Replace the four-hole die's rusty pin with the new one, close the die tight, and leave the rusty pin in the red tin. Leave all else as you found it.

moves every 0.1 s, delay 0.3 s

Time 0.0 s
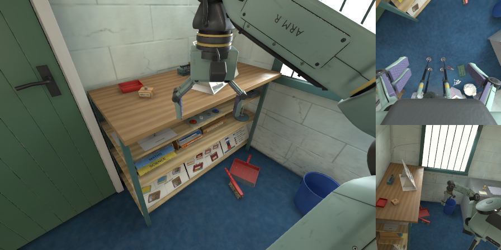C536 R514553332500600500600500499120e573535278

hold
R500497500
R500490500e500491500
R500482500e500482500
R500477500e500478500
R500476500e499478500
R500477500e499478500
R500482500e501481500
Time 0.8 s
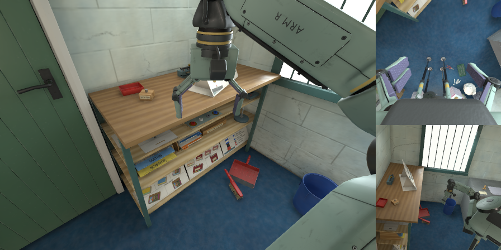C536 R514552332500600500600500499120e572536278

R500491500e502487499
hold
hold
hold
hold
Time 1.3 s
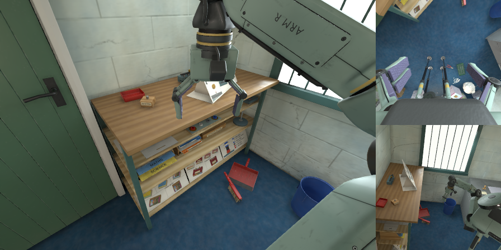C536 R514553332500600500600500499120e572535278

R493499498499499504500
R486498496499497509500
R479496494498496515500
R475494491495495519500
R472491487492493524500
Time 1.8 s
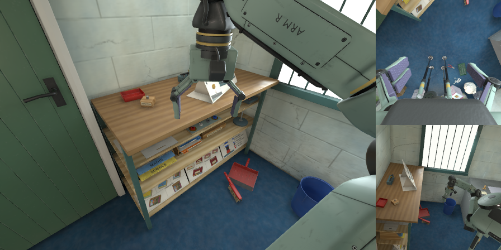C536 R512552331496600499600504501120e573535278

R472488483490491527500e509528512
R477486481488490528500e509531511
R483485480486490527500
R490485480484490526500
R496486481483489524500
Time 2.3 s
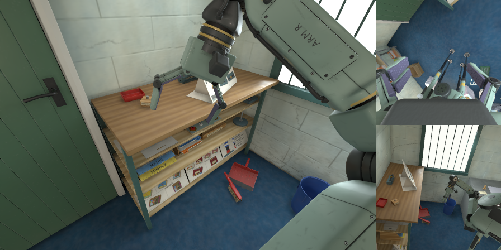C536 R498548324457589484589544510120e576546283

R503487483482488521500e502537514
R508489484481486520500e501537512
R513491487481486518500e499535511
R517493489482486516500e497534511
R520496491483485514500e495534512
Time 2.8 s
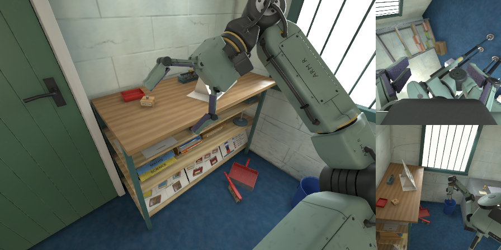C536 R496540314432554451559580505120e579565290

R521498493484484512500e494532510
R524501495484483510500e494528508
R525502497486483508500e493524508
R526504498488482507500e492523508
R526505499489481506500e490524509
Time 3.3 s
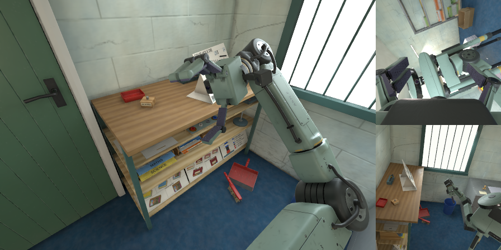C536 R506538309440515421536593490120e578585296

R527506500491481505500e477539519
R526507501494482504500e459555529
R526508502496481503500e444559533
R526510503497480503500e438551531
R526510504499481503500e439538526
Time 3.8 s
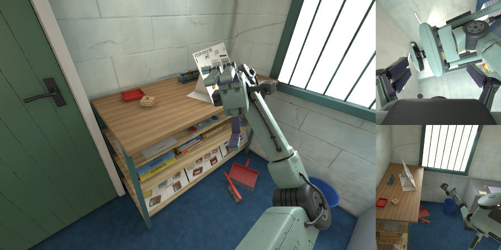C536 R520540308469491405530594482120e571600302

R526510504501481502500e440528522
R525511505504481502500e442517520
R524512506506480503500e445509518
R523513508508481503500e446503517
R522513509511481503500e449497516
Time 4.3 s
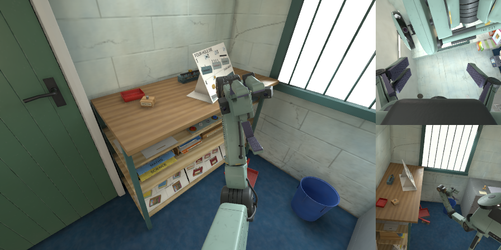C536 R535545310503489401530595490120e541623316

R520515511513481505500e449491515
R518516514515482506500e448486513
R514518517517483506500e447481512
R511520519518483507500e449479509
R506521523519484509500e448474507
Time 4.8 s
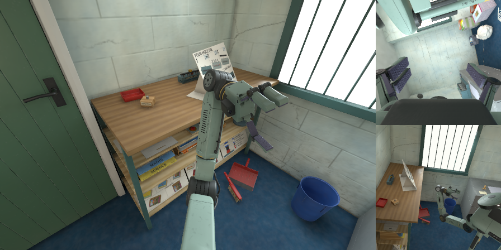C536 R547553315536509407522596518120e514624325

R501522526521485511500e448469504
R495524529522485513500e448465501
R488525532522486514500e448463497
R480525536522487516500e448459493
R472524537522488518500e451455489
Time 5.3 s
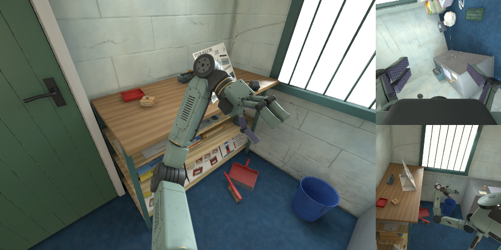C536 R551565327555545430497585553120e487612329

R461522538523489521500e452452484
R452519538522490522500
R444515537520490524500e452433468
R438512534518491525500e451417456
R435506527515492524500e465425455
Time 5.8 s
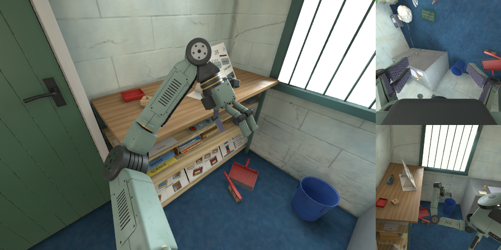C536 R535578347544584468460550576120e460590324

R442502520511494520500e480441461
R456500513507496516500e491461473
R466498508505497512500
R482498504503498507500
hold
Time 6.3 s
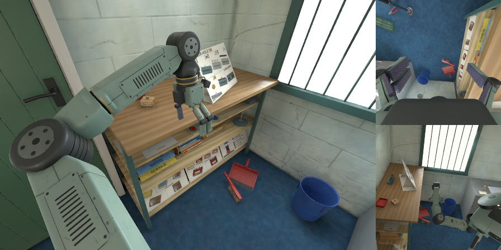C536 R504582362508600496437508577120e441556305

hold
hold
hold
hold
B504500502
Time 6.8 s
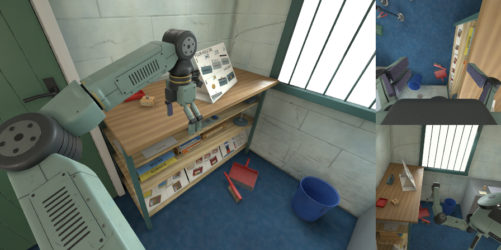C536 R497582364500600500435500576120e439550301

B515499507
B530497514
B544496521
R500502502 B553496525
B556497526
B555497525
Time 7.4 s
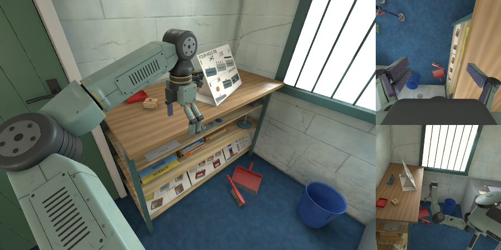C536 R497581364500600500435500576120e440550299

B546497522
B535497517
B520498510
B507499504
R500498498501500500500 B504497503
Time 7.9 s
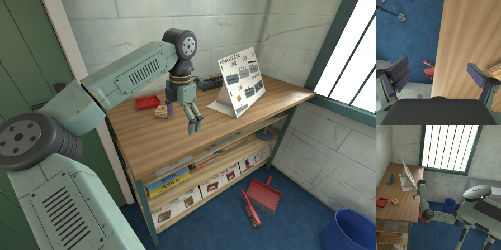C536 R497582363500600499435500576120e440550299

B509492505
B517487509
B525483513
B531479516
R500501501 B536475519
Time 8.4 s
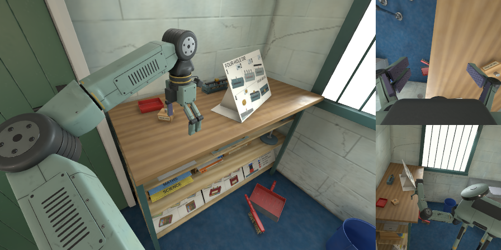C536 R497581363500600500435500576120e439550300

B541472522
B545469524
B549466526
B552464528
B556462530
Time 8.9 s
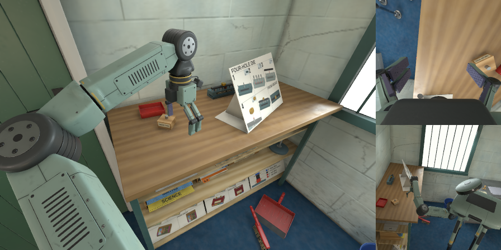C536 R497582363500600500435500576120e438550299

B557461530
B558460531
B559459532
B557461531
B556462530
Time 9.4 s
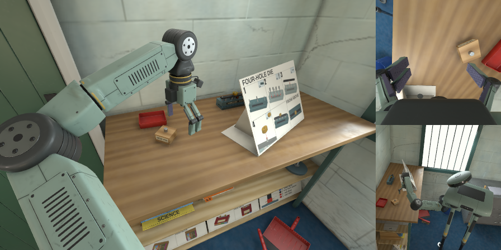C536 R497582364500600500435500576120e438550298

B556462530
B552464528
B549466527
B544469524
B540472521
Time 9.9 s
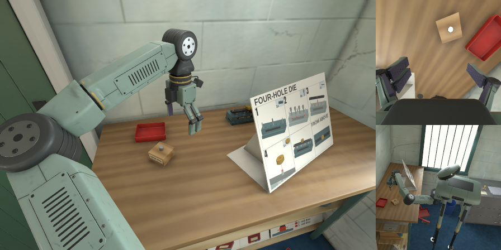C536 R497582363500600500435500576120e438550298

B535476519
B530479516
B523483513
B517488509
B511492506
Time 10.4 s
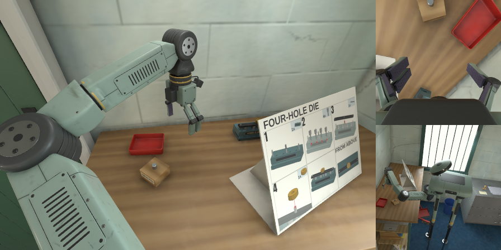C536 R497582363500600500435500576120e439550299

hold
hold
hold
hold
hold
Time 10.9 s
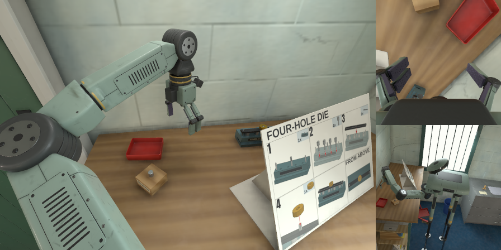C536 R497582363500600500435500576120e439550300

hold
hold
R506500501500506500460
R515500503500514500460
R527500506500525500460
R537500508500535500460
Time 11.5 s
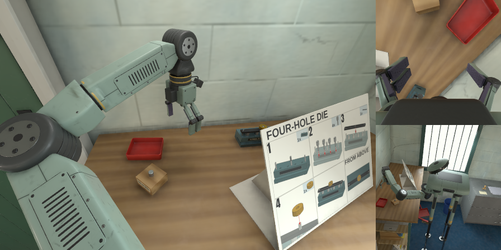C536 R497582363500600500435500576120e439550300

R544500509500541500460e529493522
R546501509500543500460e531492521
R546499509500544500460
R546500510500544500467
R545501510501543500500
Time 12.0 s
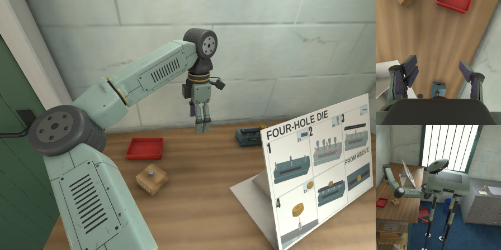C536 R513582367500600500481500598088e449550310

R545500509501543499500
R545500509500543499500e539500517
R546501509500544500500e540493512
R546500509501544500500e541495510
R547499509501544499500
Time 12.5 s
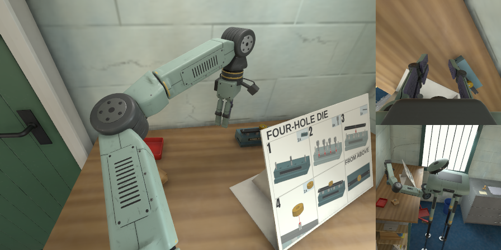C536 R538581372500600500560500580046e469551323

R545500510500543499500
R544502510501544500500
R540503509501544500500
R535505507501543499500
R523508505501536499500
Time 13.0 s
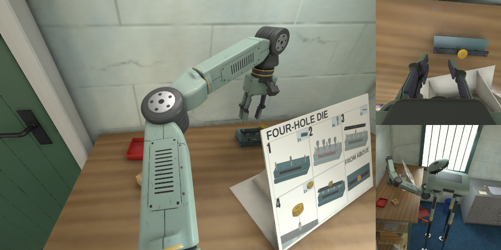C536 R563582377500600499599500511046e493551329

R512509503501528500500
R504505501500516500500
R501502501
R500500500501501499500
R500500500
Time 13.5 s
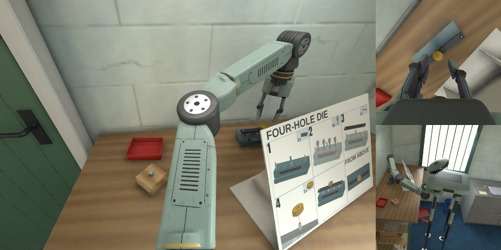C536 R579585380499600500582500443046e510554330

R500499500500500500500
hold
R500500500
hold
R500501500500500500494
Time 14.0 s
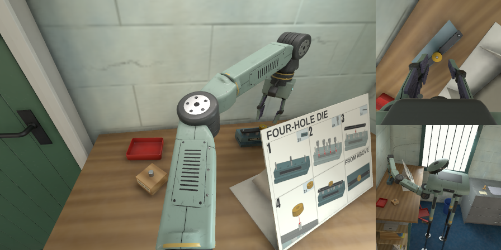C536 R579585380500600500579500439046e510554331

R499505501
R499511501
R498518501
R498523501
R499520501
R500514500
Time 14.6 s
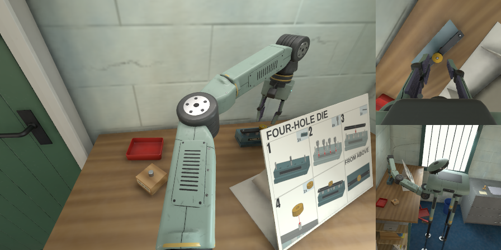C536 R579588381500600500579500439040e509555331

R500507500
hold
R500500500
R500499500500500500460
hold
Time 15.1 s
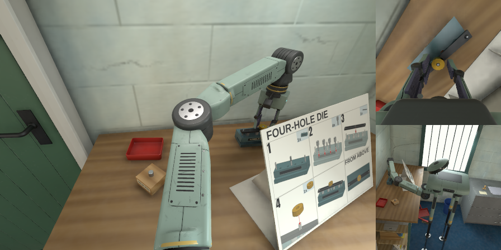C536 R578596381500600500579500439040e506559332

hold
hold
hold
hold
hold
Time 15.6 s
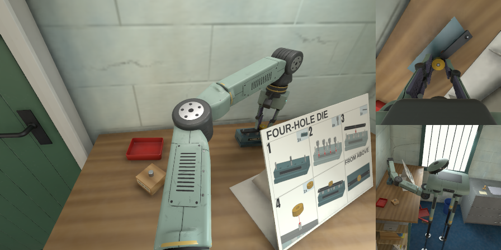C536 R578596381500600500579500439029e506559332

hold
hold
hold
R500500500500492500500
R500500500500483500500
R500500500500473500500
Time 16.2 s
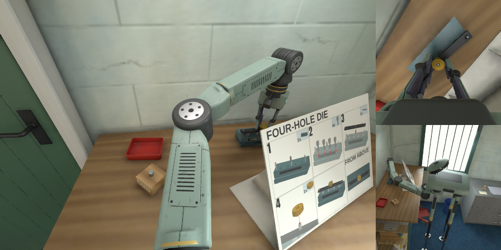C536 R578596381500600500579500439028e506559332

R500500500500465500500
R500500500500457500500
R500500500500451500500
R500500500500447500500
R500500500500446500500
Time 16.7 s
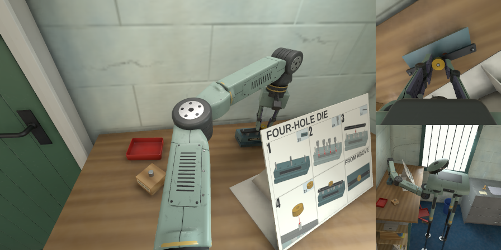C536 R578596381500600500598500480028e506559332

R500500500500446500500
R500500500500447500500
R500500500500447500500
R500500500500446500500
R500500500500447500500
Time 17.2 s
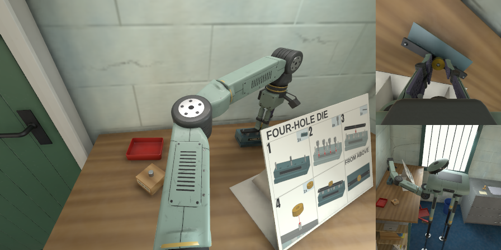C536 R578596381500600500571500571028e506557332

R500500500500448500500
R500500500500447500500
R500500500500447500500
R500500500500448500500
R500500500500447500500
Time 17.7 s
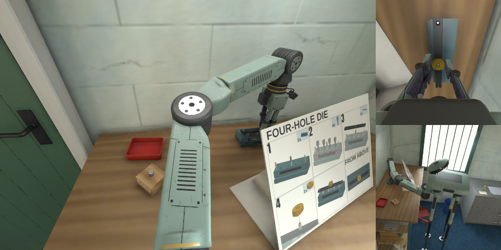C536 R578596381500600500478500598028e505555331

R500500500500447500500
R500500500500446500500
R500500500500446500500
R500500500500448500500
R500500500500448500500
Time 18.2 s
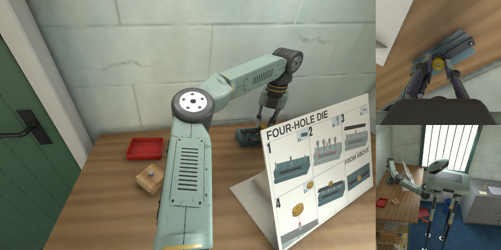C536 R578596381500600500406500534028e505552330

R500500500500447500500
R500500500500446500500
R500500500500447500500
R500500500500448500500
R500500500500447500500
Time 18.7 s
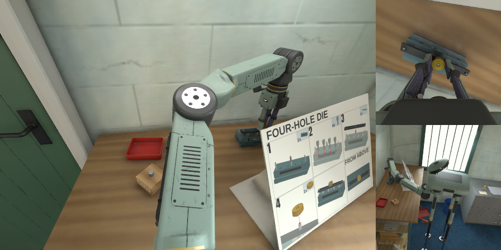C536 R578596381500600500420500439028e506548329

R500500500500447500500
R500500500500450500500
R500501500500470500500
R500501500500488500500
hold
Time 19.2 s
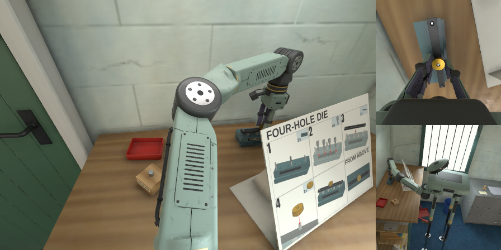C536 R578596381500600500507500400028e506544327

hold
R500501500500503500510
R500501500500508500509
R500500500500522500500
R500499500500538500500
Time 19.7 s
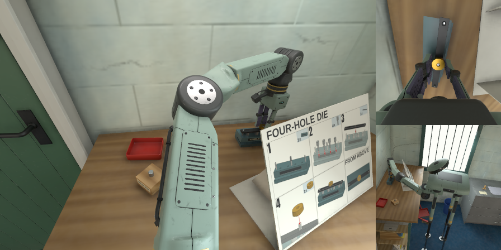C536 R578596381500600500525500403028e507543327

R500499500500548500500
R500500500500553500500
R500501500500555500500
R500500500500556500500
R500500500500556500500
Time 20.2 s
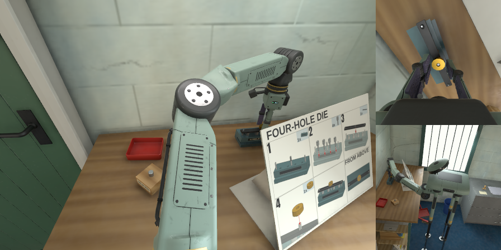C536 R578596381500600500465500406037e506545327

R500500500500555500500
R500500500500555500500
R500500500500554500500
R500501500500555500500
R500500500500555500500
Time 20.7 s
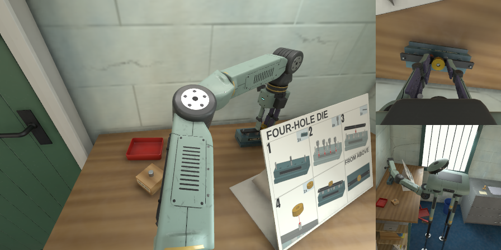C536 R578596381500600500401500484037e506549329

R500500500500555500500
R500500500500555500500
R500500500500555500500
R500500500500556500500
R500500500500555500500
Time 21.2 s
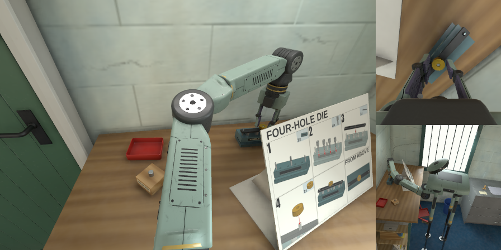C536 R578596381500600500435500576037e505553330

R500500500500554500500
R500500500500554500500
R500500500500554500500
R500500500500555500500
R500501500500555500500
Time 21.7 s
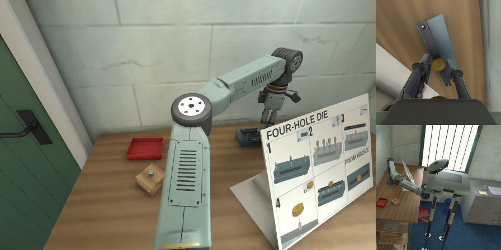C536 R578596381500600500533500594037e505555331

R501501500500551500500
R501500500500545500463
R500499500500529500500
R500500500500509500500
R500500500500482500500
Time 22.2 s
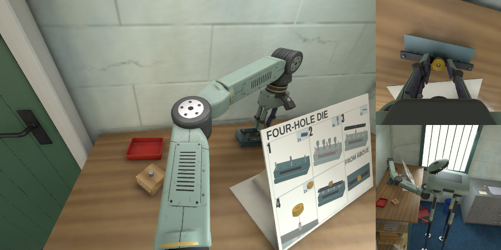C536 R578596381500600500597500524037e506558332

R500500500500457500500
R499500500500446500500
R499500500500445500500
R500500500500444500500
R500500500500444500500
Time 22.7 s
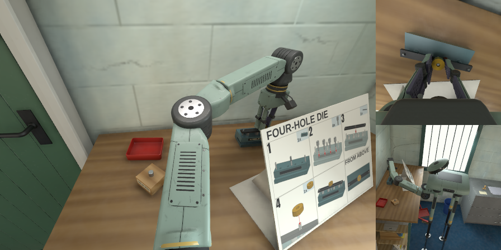C536 R578596381500600500589500546028e506557332

R500500500500446500500
R500500500500444500500
R500500500500446500500
R500500500500445500500
R500500500500445500500
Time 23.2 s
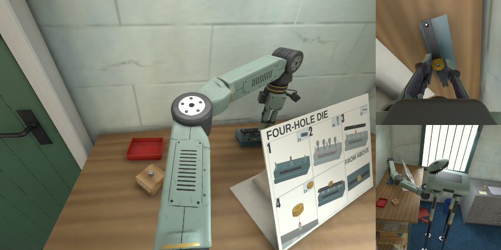C536 R578596381500600500505500600028e505555331

R500500500500444500500
R500500500500444500500
R500500500500445500500e500498499
R500500500500444500500
R500500500500444500500
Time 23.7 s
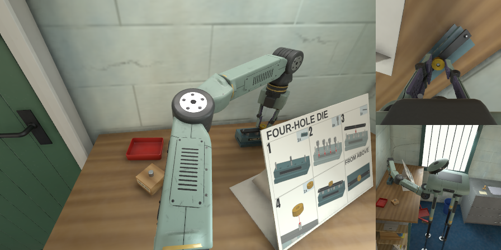C536 R578596381500600500417500555028e505552330

R500500500500445500500
R500500500500445500500
R500500500500445500500
R500500500500444500500
R500500500500445500500
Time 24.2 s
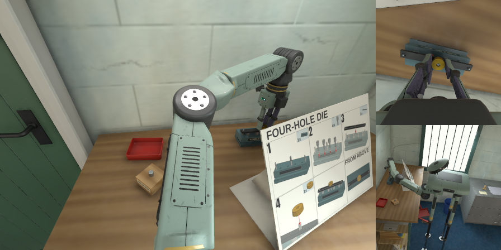C536 R578596381500600500410500456028e506550329

R500500500500446500500
R500500500500444500500
R500500500500449500500
R500500500500468500500
hold
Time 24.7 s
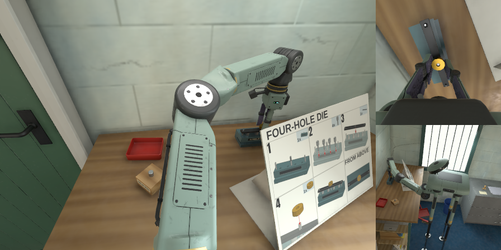C536 R578596381500600500493500400028e506546328

hold
hold
R500500500500502500510
R500500500500508500509
R500500500500524500500
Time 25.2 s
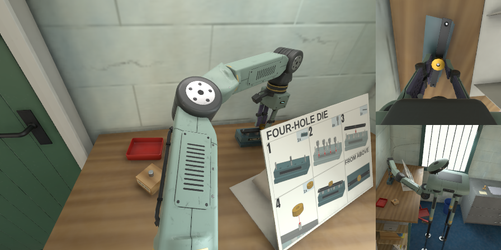C536 R578596381500600500531500405028e506544327

R500500500500540500500
R500500501501551500500
R500501500500555500500
R500501500500555500500
R500500500500555500500
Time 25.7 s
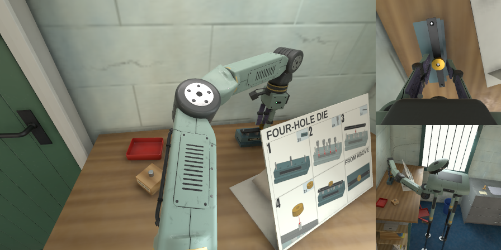C536 R578596381500600500488500401037e506545327

R500500500500554500500
R500500500500555500500
R500500500500556500500
R500500500500555500500
R500500500500556500500
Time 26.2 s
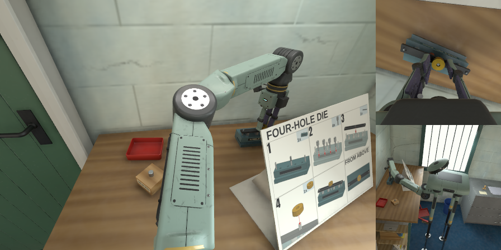C536 R578596381500600500408500460037e506549329

R500500500500555500500
R500500500500554500500
R500500500500555500500
R500500500500556500500
R500500500500556500500
